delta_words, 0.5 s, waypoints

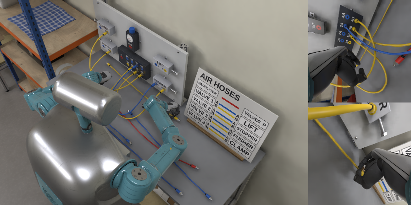R 110 1309 976, 29 94 -19, 69 -7 72, 0, tips 18 36 106, 19 54 108, 7 44 65. L -289 1239 1172, -29 88 37, -70 7 -71, 5, tips 18 -32 107, 18 -62 108, 6 -44 74. Base. Camera 1337, 0 77 64, 100 0 0

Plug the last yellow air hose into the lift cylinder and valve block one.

R left 2 up 4 near 1 tipaway 0t500504499i501495498m500501498 L right 0 tipaway 0 open 1t499501500i500500500m500500500 B500501500
